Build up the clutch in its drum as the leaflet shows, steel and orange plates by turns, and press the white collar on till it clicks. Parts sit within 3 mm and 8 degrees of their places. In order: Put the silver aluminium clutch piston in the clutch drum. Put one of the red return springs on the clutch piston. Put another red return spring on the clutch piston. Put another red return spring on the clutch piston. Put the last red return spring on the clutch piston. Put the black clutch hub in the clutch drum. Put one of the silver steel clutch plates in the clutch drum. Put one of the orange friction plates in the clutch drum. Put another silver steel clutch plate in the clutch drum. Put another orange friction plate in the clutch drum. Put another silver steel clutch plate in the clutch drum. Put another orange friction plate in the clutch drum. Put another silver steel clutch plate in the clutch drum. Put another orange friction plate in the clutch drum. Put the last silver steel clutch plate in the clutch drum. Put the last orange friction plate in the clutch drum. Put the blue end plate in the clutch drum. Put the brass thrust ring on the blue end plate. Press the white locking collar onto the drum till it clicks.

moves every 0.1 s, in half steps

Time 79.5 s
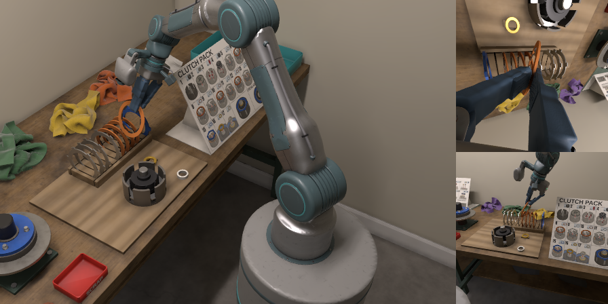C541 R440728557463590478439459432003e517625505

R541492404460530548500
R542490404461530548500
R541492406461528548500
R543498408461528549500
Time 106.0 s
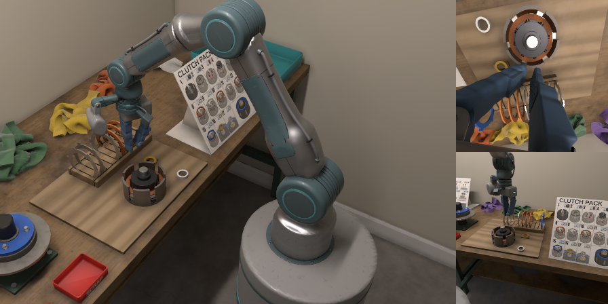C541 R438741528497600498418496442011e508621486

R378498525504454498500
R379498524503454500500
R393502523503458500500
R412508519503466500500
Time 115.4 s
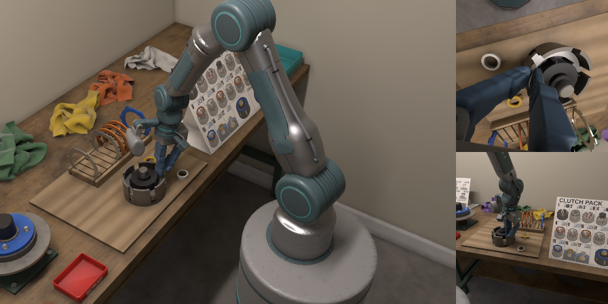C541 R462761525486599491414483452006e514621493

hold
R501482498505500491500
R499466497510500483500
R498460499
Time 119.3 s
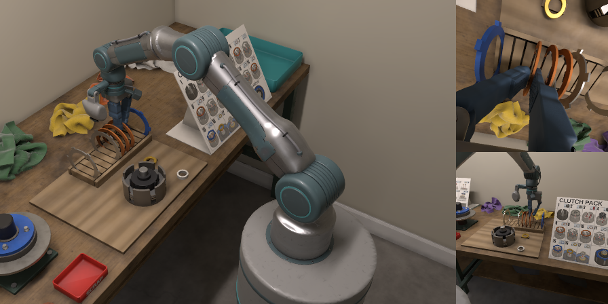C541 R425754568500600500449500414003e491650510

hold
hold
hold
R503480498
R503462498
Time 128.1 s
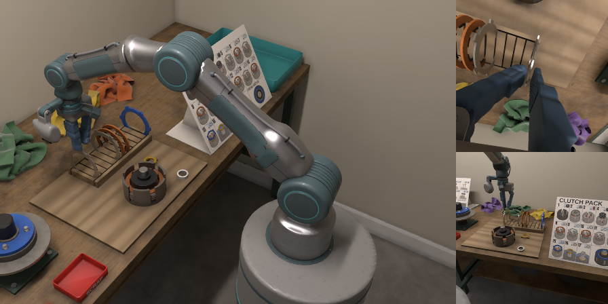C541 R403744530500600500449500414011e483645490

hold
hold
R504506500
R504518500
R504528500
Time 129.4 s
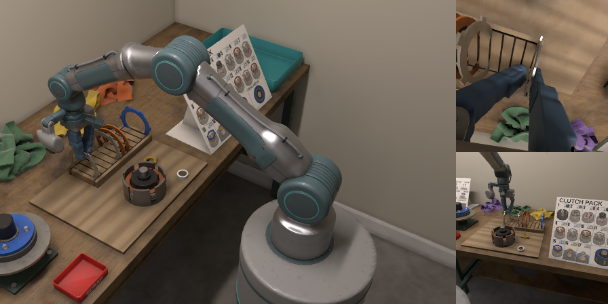C541 R403753530500600500449500414011e481648491

hold
hold
hold
hold
R503484501
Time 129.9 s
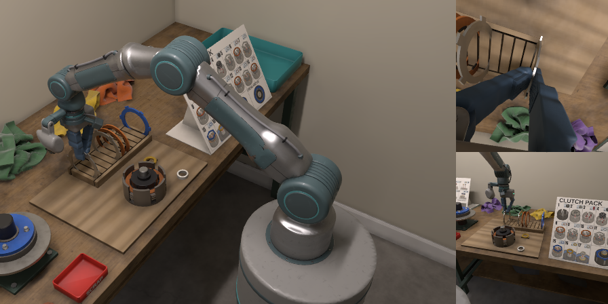C541 R403753530500600500449500414002e481648491

R504466500498500501500
R509444499498500504500
R518432499492502507500
R543452494481510518500
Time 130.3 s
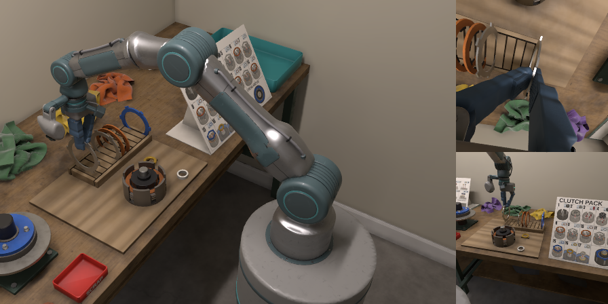C541 R405742530495600495448494415002e485642491

R569480487467516531500
R585492484459520540500
R590492482456520542500
R591494484457520542500
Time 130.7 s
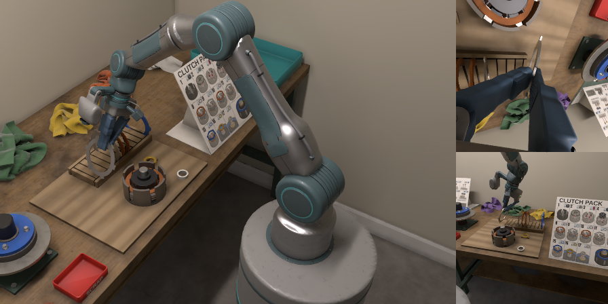C541 R421741527468591473443459428002e503628495

R589494486456522541500
R588492487455522543500
R589490490455520543500
R589494491458520541500
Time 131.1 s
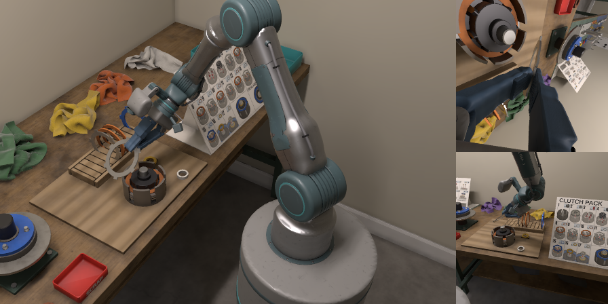C541 R442739524433559455455420460002e518625505

R584504491461520538500
R569520494466516532500
R552532494473512526500
R529536495484506514500
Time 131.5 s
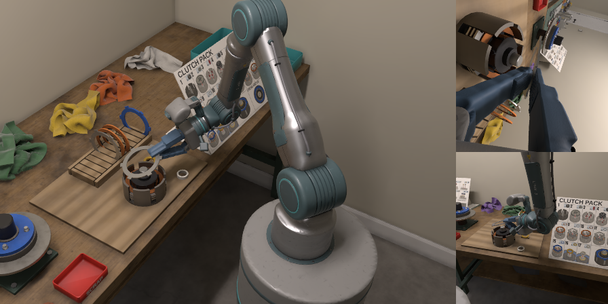C541 R456745523417532453472405485002e524634520

R513530494494502506500
R505516496
R502504497500500500500
hold
hold
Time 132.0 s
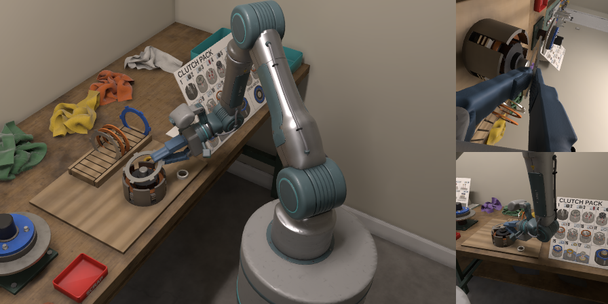C541 R457748523417530453473405486002e524638525

R499498497
hold
R499498497
R499498495
hold
R499498497
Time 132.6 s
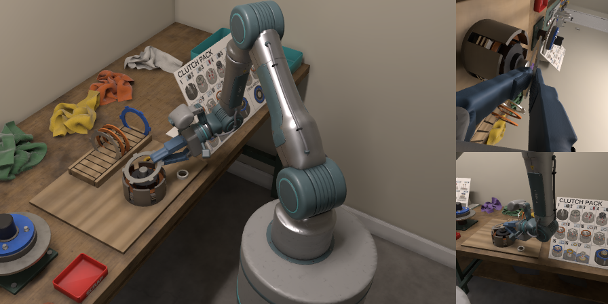C541 R457748522417530453473405486002e523638524

hold
hold
R499510497
R500524496
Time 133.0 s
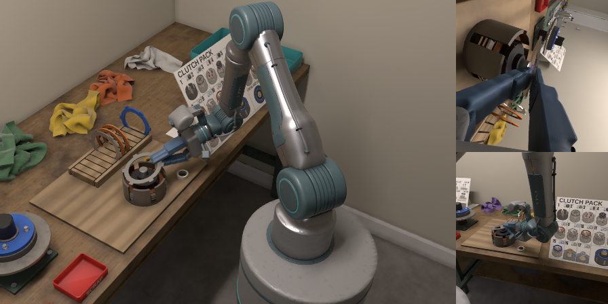C541 R456749522417530453473405486002e523639525

R499526497
R501520498500502500510
R501510498
R501502498
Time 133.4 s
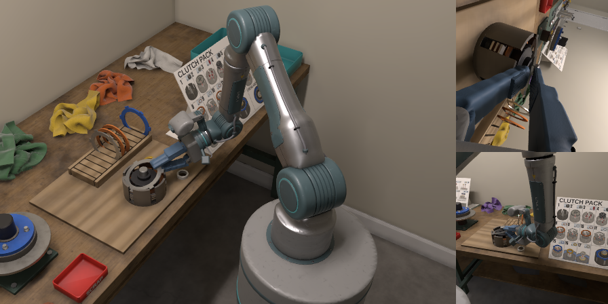C541 R456754522417530454473405486007e522643528

hold
hold
R501506498500500500497
hold
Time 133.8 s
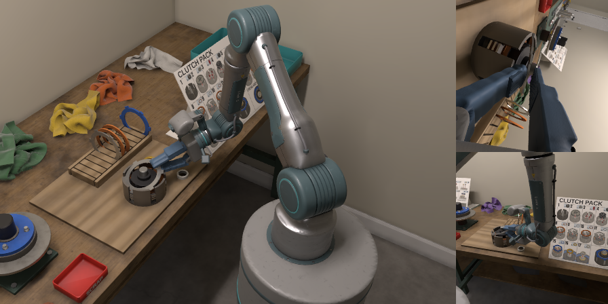C541 R456753522417530454473405486011e522643527

hold
hold
hold
R512496502508498486500
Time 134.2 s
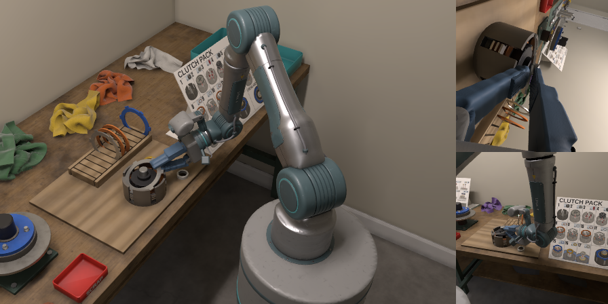C541 R457754522417531454472405486006e521643528

R522496506518498469500
R517498503530500448500
R505506496538500430500
R499512495542498423500
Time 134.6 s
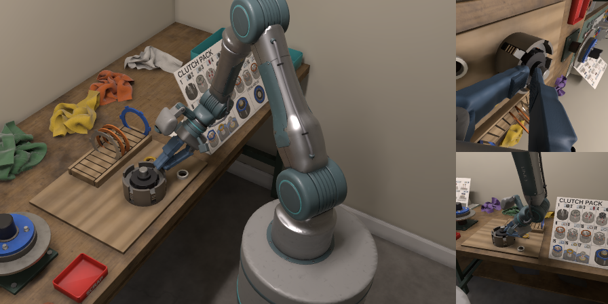C541 R460755523440572465437430466007e523627511

R500516500541498429500
R506516506533500447500
R511516509525502461500
R516514509518502469500
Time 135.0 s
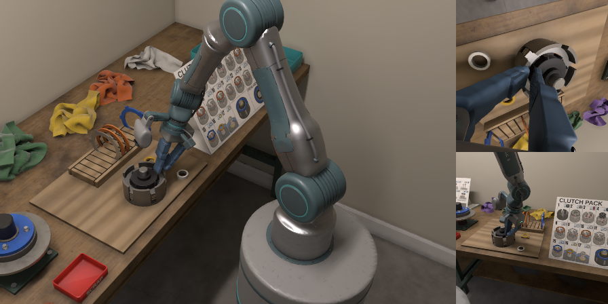C541 R461759524472594483417467454007e518620496

R513512505515500474500
R511508501512500479500
R507504499510500483500
R504500500
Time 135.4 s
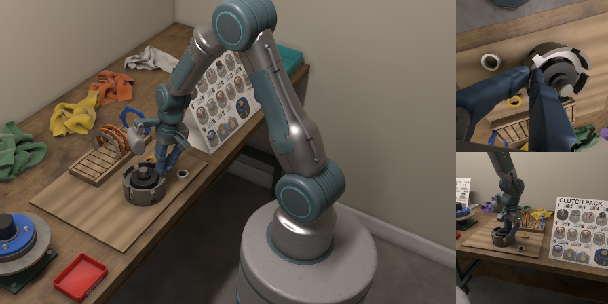C541 R462761525485598491414482452007e514620493

R503498499502500497500
R503498499
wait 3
R503498499
R504498500
hold
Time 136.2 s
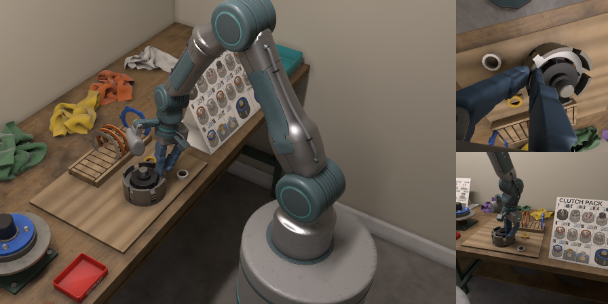C541 R462761525486599491414484452007e514620492

hold
R503482499505500491500
R500464500509500484500
R498460499509500489500
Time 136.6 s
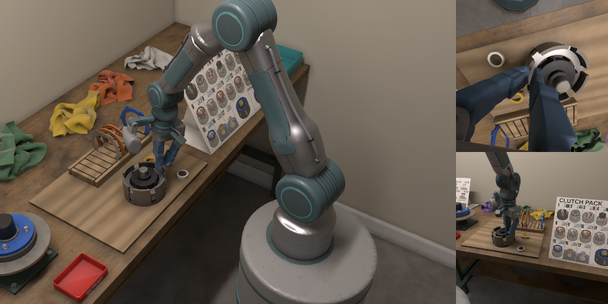C541 R462756525493600495413491452007e514619490

R496464502503498495505
R487456515500494500500
R472448528500488500500
R449456547501480498500
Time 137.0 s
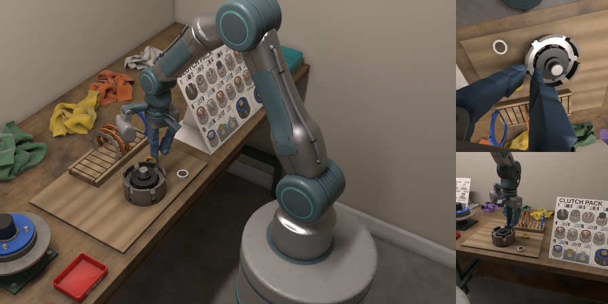C541 R457747530494600496416493446012e516617487

R426470565504472498500
R414486574504468498500
R414494575504468498500
R415498574504468498500
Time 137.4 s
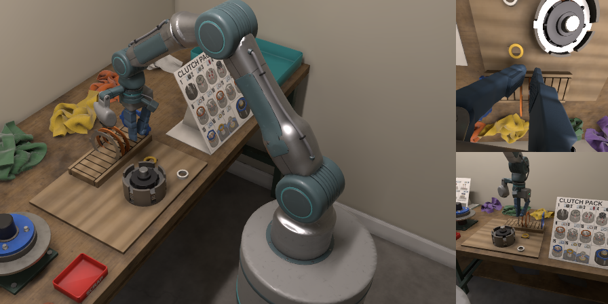C541 R441744544497600497429496430012e505627496

R419498572506470497500
R431498564504474499500
R441498551503478500500
R460498536503484500500
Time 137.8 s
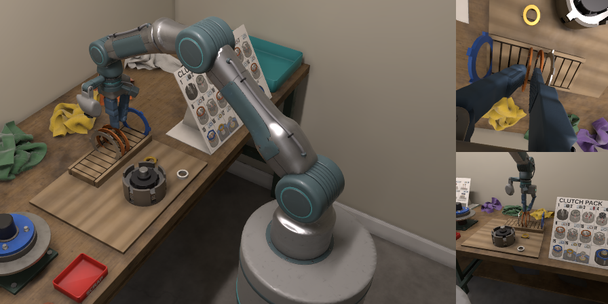C541 R424745559500600499446499416012e494642504

R475498524503490501500
R490496511503494501500
hold
R501498497
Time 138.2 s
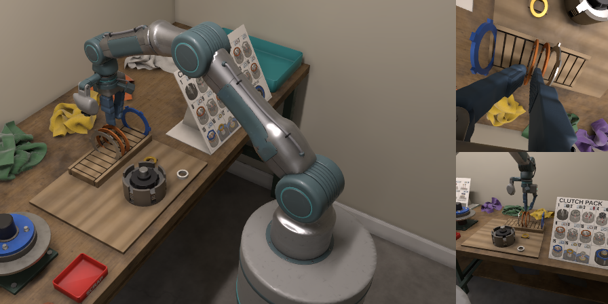C541 R421744561500600500449500414012e491646506

hold
R502500499
R503508498
R503520498
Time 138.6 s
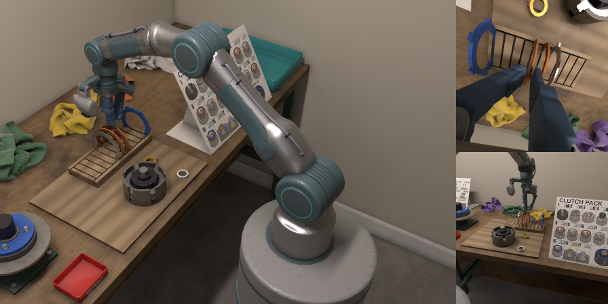C541 R421746561500600500449500414012e491646506

R501528497
R501532497
R502528499
R503520501
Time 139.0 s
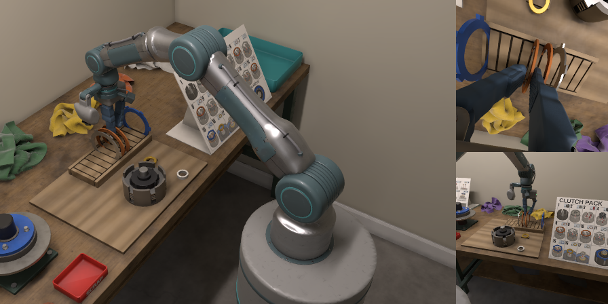C541 R421753561500600500449500414012e490648507

R505510504
R507502508
R507498508
R505496501
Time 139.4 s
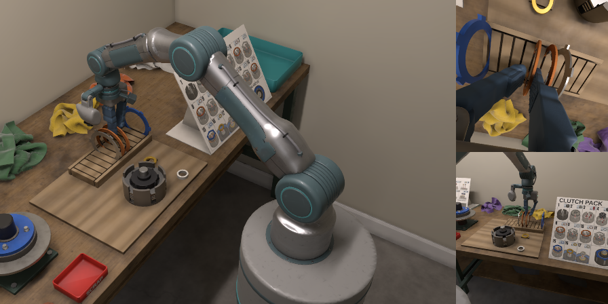C541 R422754562500600500449500414012e490649507

hold
R502496499500500500488
hold
hold
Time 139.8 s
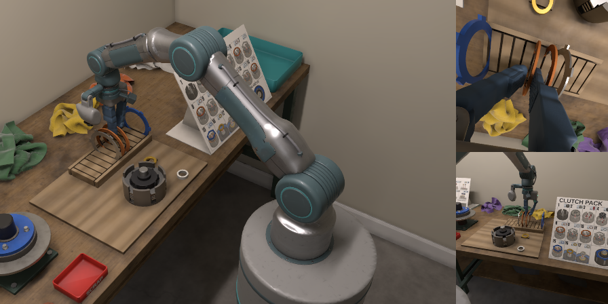C541 R422754562500600500449500414004e490649508

hold
hold
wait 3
R502484499
R502466499
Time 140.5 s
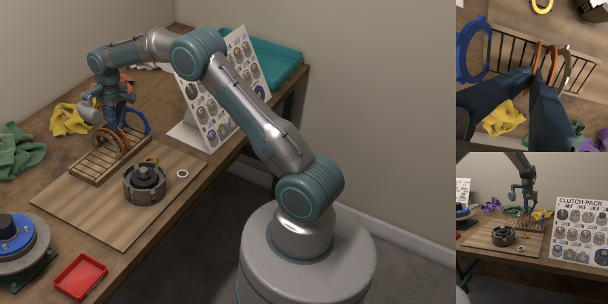C541 R422753562500600500449500414003e490649507

R503442498
R505422497498502501500
R510404490494504506500
R520402479488508514500
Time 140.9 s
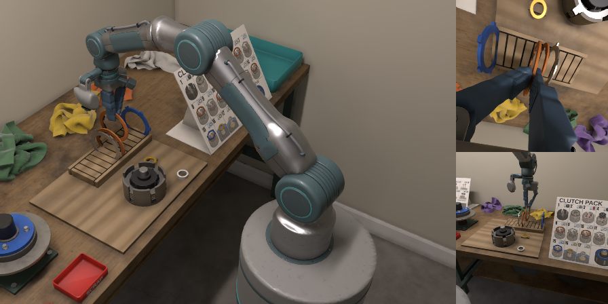C541 R422738562498600498448497415003e494642505

R538430458479518527500
R552464439468526539500
R554486431463528545500
R554492430460528546500
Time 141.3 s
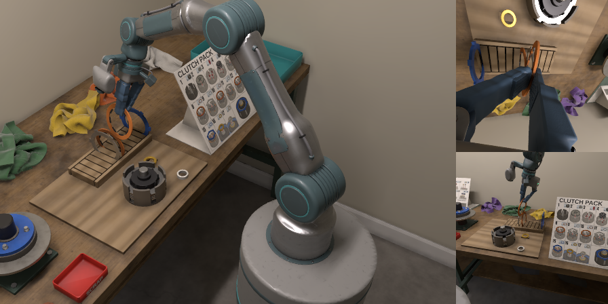C541 R432728550470594481439466428003e511626500

R554494431460528546500
R555492433464528546500
R556490435464528545500
R556490435464528545500
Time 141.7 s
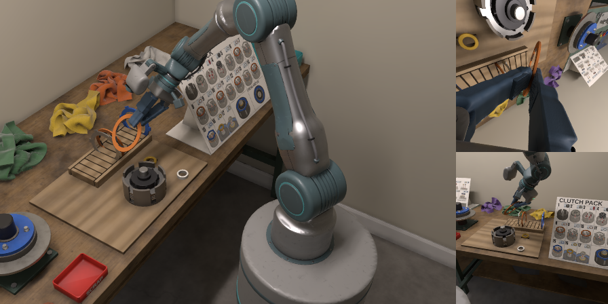C541 R444727536436570469444430456003e526617497

R556492436463528545500
R554498441464528544500
R546530453469524536500
R535564467478518528500
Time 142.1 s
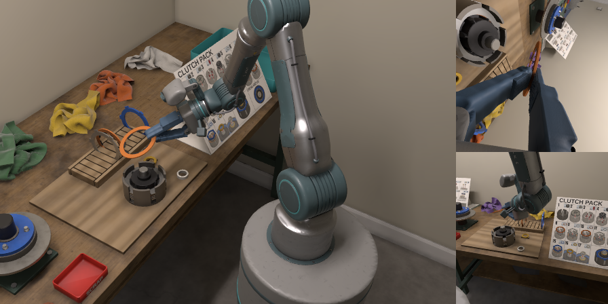C541 R455729523412538472465408486003e531619504

R517584481488508515500
R505582491494502505500
R501560496
R501538496
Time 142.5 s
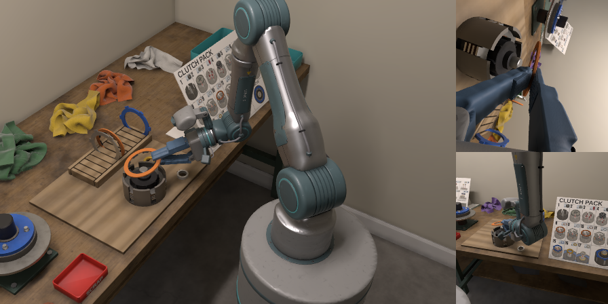C541 R457744521408530473471405493003e525633520

R503518497502500499500
hold
hold
R499496498
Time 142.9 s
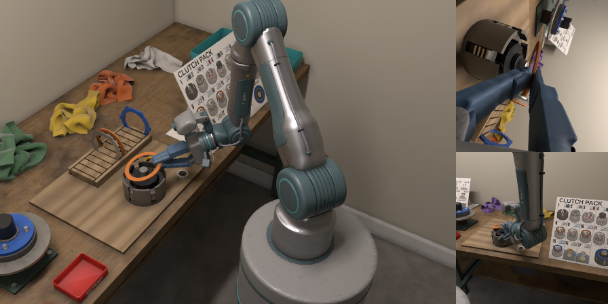C541 R458748521409531473470405492003e524635521

R499498498
R501510498
R501522496
R501526496
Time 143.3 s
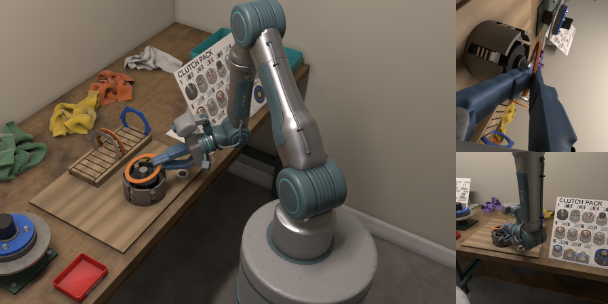C541 R457750520409531473470405492003e523637523

R501522496500500500510
R501512496500500500503
hold
hold
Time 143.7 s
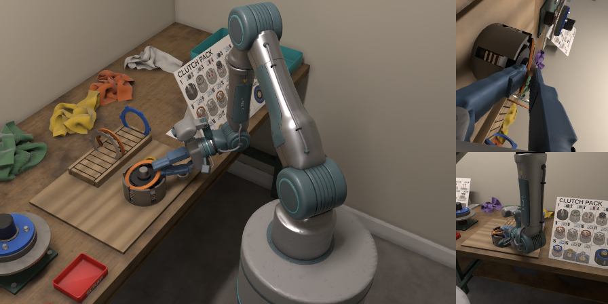C541 R457753520409530473471405492011e522640525

hold
hold
hold
hold
hold
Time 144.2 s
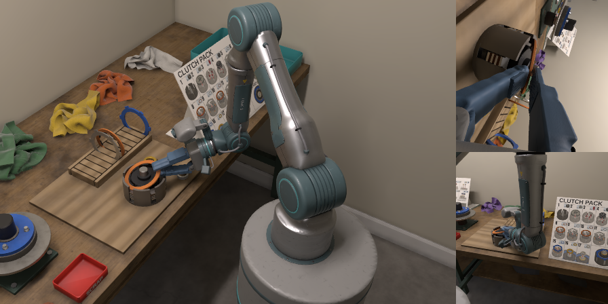C541 R457754520409530473470405492008e522640525

R513496504505500485500
R523496507510500466500
R516500501517500443500
R504508495523498425500
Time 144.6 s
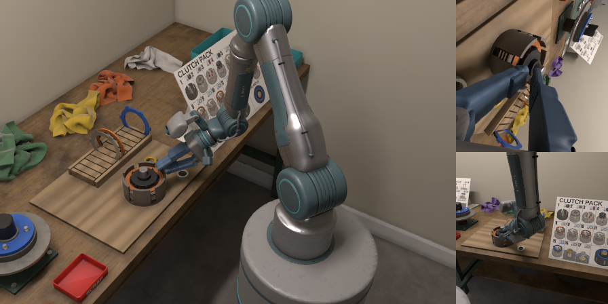C541 R461754521423560477443420485008e525628514

R499510496523498425500
R500512500520500437500
R506514502517502447500
R510514503514502454500
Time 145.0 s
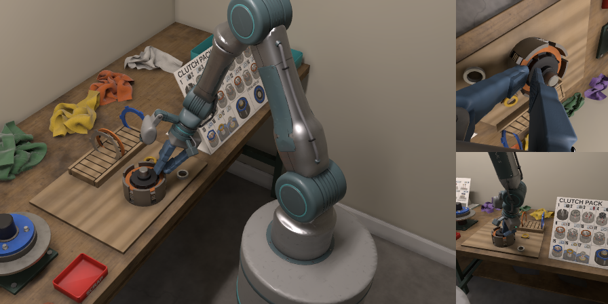C541 R461757521458590487414456476008e522618494

R514514502512500462500
R518514503510500467500
R518514503509500471500
R512508502507500477500
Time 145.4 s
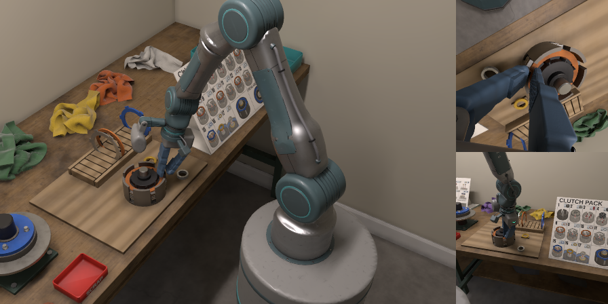C541 R464760522479598493406478473008e517618491

R506504500505500483500
hold
R504498499501502496500
hold
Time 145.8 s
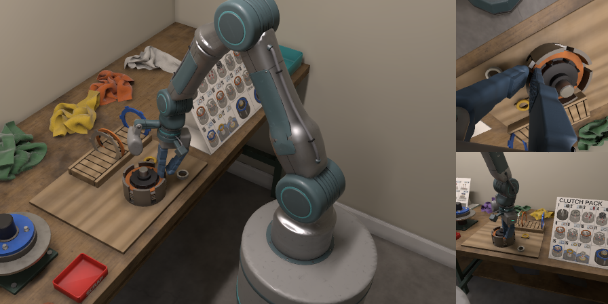C541 R464761522485599495405484473008e515619490

R502498499500500500500
R501494498501500498500
R501480498503500490500
R498466499505500485500
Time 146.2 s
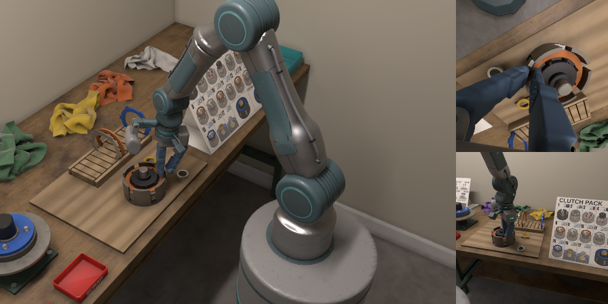C541 R463758522490599496404489473008e515618488

R500462500503500488500
R497458503501496496503
R485442510502492499503
R466434521502484499503
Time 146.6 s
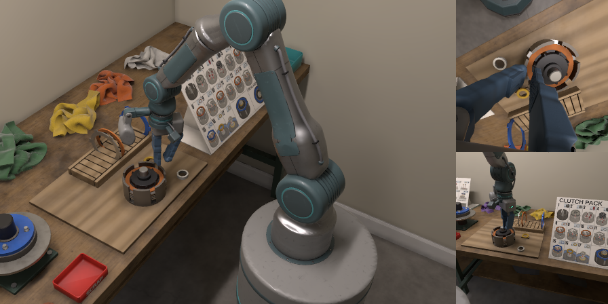C541 R461747524494600498405493468011e518615484

R435444538501470498497
R412462555501460496500
R398482562503454497500
R396494561504452497500
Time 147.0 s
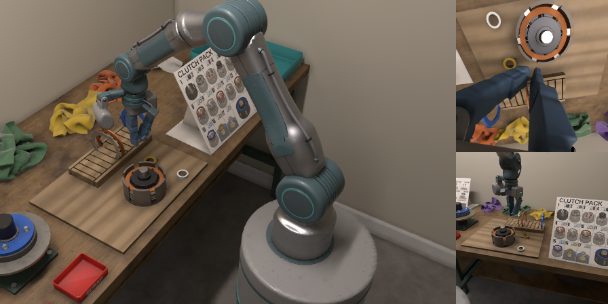C541 R441741536497600498419496441006e509621489

R395498562504452498500
R399500560503454500500
R413504552503460500500
R433506542503468500500
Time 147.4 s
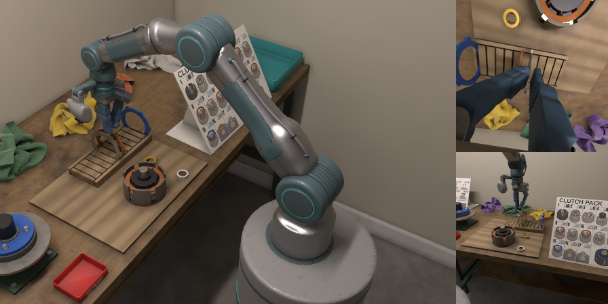C541 R422741547500600498440499420006e494637498

R456510528503480500500
R477512515503488501500
R491508505
hold
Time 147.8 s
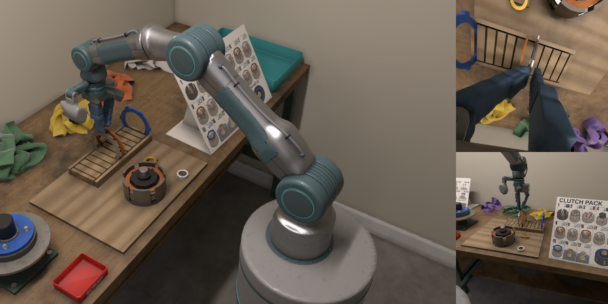C541 R415744551500600500449500414006e489644500

hold
hold
R502508499
R501518497
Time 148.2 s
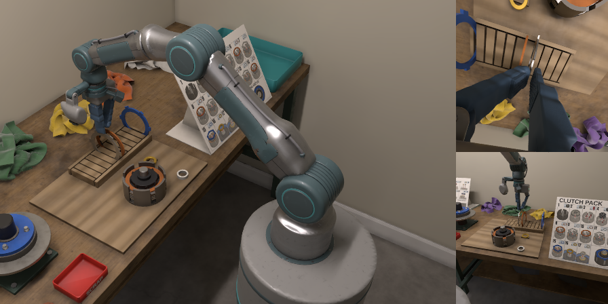C541 R415746551500600500449500414006e488645500

R501528497498500501500
R502530496
R503528498
R502520499
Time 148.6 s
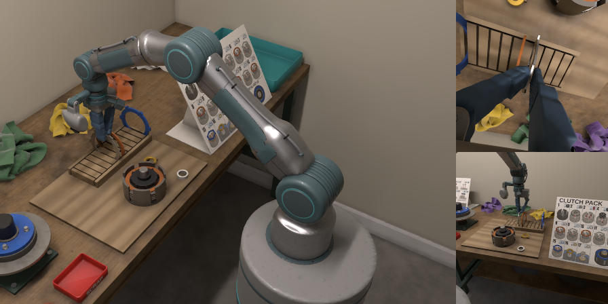C541 R415752551500600499449499414006e487647501

R504510502
R505502504501500502494
R505496504
R505496504
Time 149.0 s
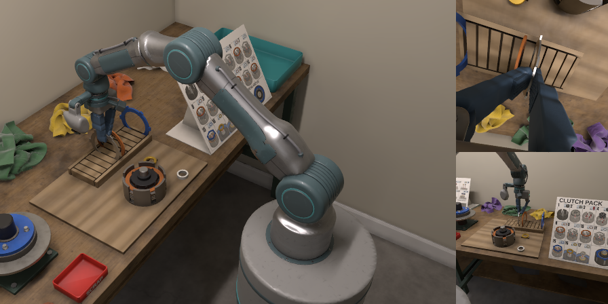C541 R415753552499600500449499414003e487648502

hold
hold
hold
hold
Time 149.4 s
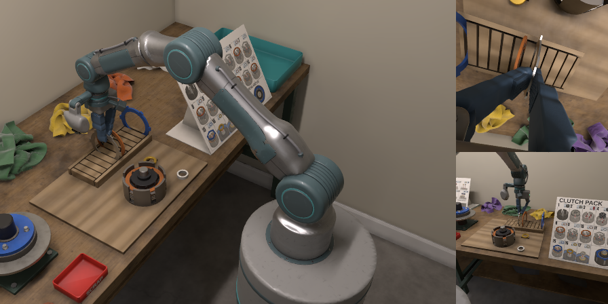C541 R416753552499600500449499414002e487648502

hold
hold
hold
R504494500
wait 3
